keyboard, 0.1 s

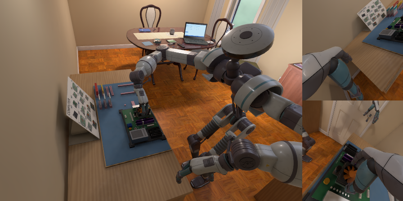R 8 848 937, -1 100 0, 32 0 -95, 73, tips 21 8 153, 33 101 154, 9 101 154. L 256 713 364, 1 100 0, 100 -1 -1, 119, tips 22 14 152, 30 -130 154, 6 -130 154. Base. Camera 949, 5 63 78, 100 -9 0

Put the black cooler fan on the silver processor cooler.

R> r4 x15
